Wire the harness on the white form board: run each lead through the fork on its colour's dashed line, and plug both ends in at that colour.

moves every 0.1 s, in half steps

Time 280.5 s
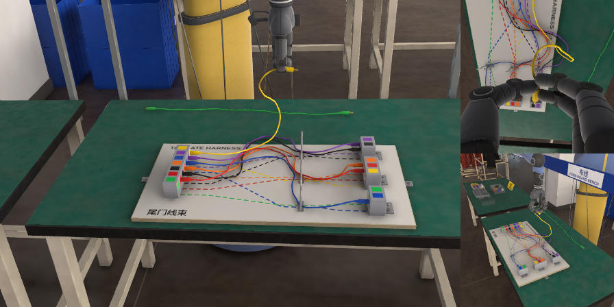C532 R527649593500600499511501599000t500489660i515506658m485512661e427530594

R472458536e471466510
R483470524e479482507
R490488513t500518487i500490494m500484491
Rt500514490i500493496m500486493
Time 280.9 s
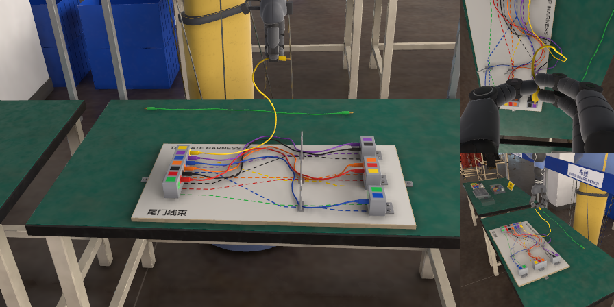C532 R524644597500600499511501599000t500489660i515505658m485512661e422524596

Rt500511493i500496498m500489495
Rt500510493m500490495
Rm500490496
R499496506i500496498
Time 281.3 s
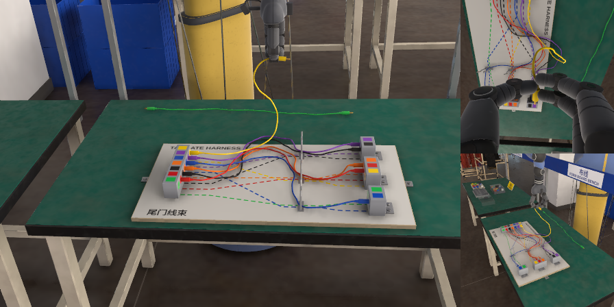C532 R524644596500600500511500599000t500489660i515506659m485512661e422524596

R489504505502500500500
R474512505504500500500t500508495i500498499m500492497
R451526508508500499500t500505497i500499500m500494498
R429538511512500499500
